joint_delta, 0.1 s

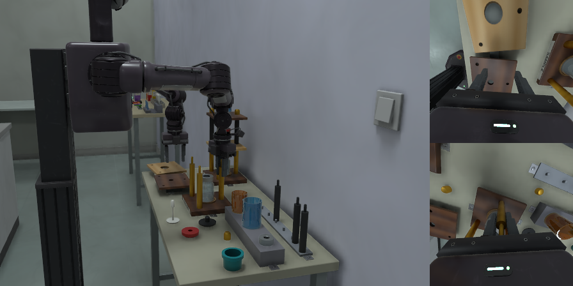R joints 88 -1 -109 73 -71 4 -40, 473 56 130, 0 0 -100, 42 -91 0, 20. L joints 97 79 -124 119 -65 -12 38, 342 347 112, 0 0 -100, 100 1 0, 61. Torso joints 760. Base. Camera 56 -1367 602, 26 94 -23, 97 -26 1

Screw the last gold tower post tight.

R493502510496492492788494 L500499500500500500500500 B500500500
